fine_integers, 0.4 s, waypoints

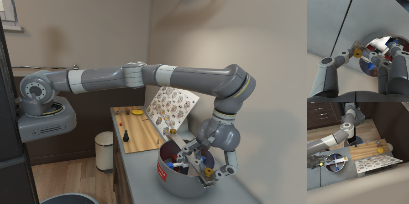R 436 -585 157, 0 0 -100, -16 99 0, 24, tips 0 -25 175, 30 94 176, 0 22 178, -30 94 176. Camera 24 -788 525, 58 73 -36, 80 -59 9
43638,-58526,15717,2510,-31283,-7,2396,0,-2502,17524,3034,9425,17634,0,2224,17782,-3034,9408,17590

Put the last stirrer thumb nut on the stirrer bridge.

43569,-58537,16615,5387,-30989,31,2923,0,-2801,17536,3034,9400,17582,0,2569,17810,-3034,9412,17585
